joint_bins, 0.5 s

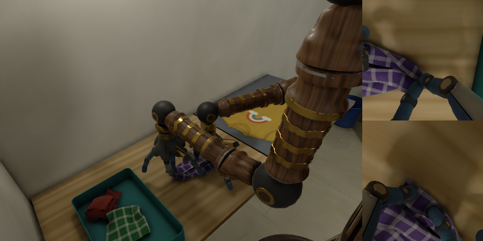R joints 11 26 -79 79 26 -85 -16, 488 116 20, 0 0 -100, 18 98 0, 36, tips 0 -28 179, 146 0 157, 0 28 179, -146 0 157. L joints 9 0 -5 99 0 -99 -49, 541 272 70, 0 0 -100, -70 72 0, 0, tips 0 7 180, 116 0 177, 1 -11 180, -116 0 177. Torso joints 597. Base. Camera -43 625 778, 67 -48 -57, -63 -78 -8

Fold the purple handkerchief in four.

132 128 128 136 128 121 128 46 128 129 127 128 128 128 128 128 128 128 128 128 128 128 128 128 128 128 128 0 128 128 128 128 128 128 128 128 128 128 128 128 128 128 128 128
